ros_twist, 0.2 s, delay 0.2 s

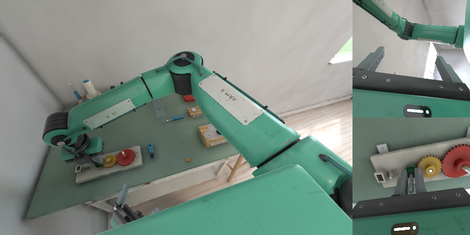R 423 207 50, 0 0 -100, 0 -100 0, 15. L 239 56 96, 48 -52 70, -80 -59 11, 110. Base. Head -17 48. Camera 128 -22 546, 64 -20 -74, -29 -96 0

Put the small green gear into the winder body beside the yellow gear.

right_twist: {linear: {x: 0.000, y: 0.000, z: 0.000}, angular: {x: 0.00, y: 0.00, z: 0.00}}
right_gripper: {position: 0.000}
left_twist: {linear: {x: 0.000, y: 0.000, z: 0.000}, angular: {x: 0.00, y: 0.00, z: 0.00}}
left_gripper: {position: 0.110}
cmd_vel: {linear: {x: 0.000, y: 0.000}, angular: {z: 0.00}}
head: {pan: 0.00, tilt: 0.00}
